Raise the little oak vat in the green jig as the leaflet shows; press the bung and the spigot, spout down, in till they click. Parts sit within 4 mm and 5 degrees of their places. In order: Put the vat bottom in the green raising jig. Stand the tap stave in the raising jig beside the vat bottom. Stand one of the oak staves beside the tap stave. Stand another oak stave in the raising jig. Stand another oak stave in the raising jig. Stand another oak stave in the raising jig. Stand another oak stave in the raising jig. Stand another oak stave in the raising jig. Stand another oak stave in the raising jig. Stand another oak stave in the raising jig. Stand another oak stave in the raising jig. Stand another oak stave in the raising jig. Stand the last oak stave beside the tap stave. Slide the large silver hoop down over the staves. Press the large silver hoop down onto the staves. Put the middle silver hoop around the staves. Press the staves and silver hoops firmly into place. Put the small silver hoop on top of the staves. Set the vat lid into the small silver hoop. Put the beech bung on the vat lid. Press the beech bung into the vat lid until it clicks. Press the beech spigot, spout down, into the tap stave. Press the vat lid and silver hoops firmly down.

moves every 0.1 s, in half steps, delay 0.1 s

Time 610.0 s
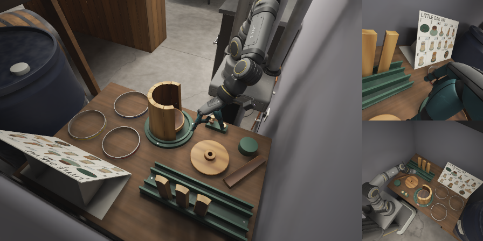C551 R525630350504597474400503496061t512489603i513588604m505537563e574550432

R511510467501456506500t500514492i499489494
R516516450505430509500t500507494i500495494
R522520437506414513500t500503494i500497494
R523522431506404513500t500503499i500497500
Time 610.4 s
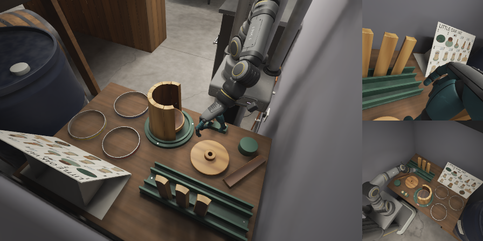C551 R528632344507597477405500470040t513503598i512575599m505537562e574550431

R525524429504400515500t500509498i501491499m500500498
R523524431504402513500t500501498i500500498m500499500
R525524435502402512500m500500501
R528524442502402512500m500500501
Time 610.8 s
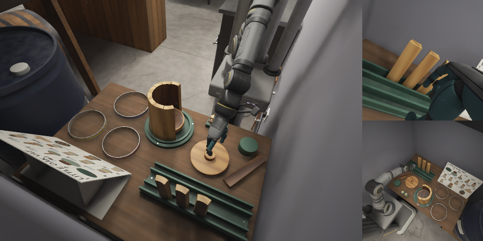C551 R533637332510599488441496419035t513507595i513572596m505536562e566553424

R534524449502402512500
R549530461500408512500
R567542474500416510500
R585556499501428508500
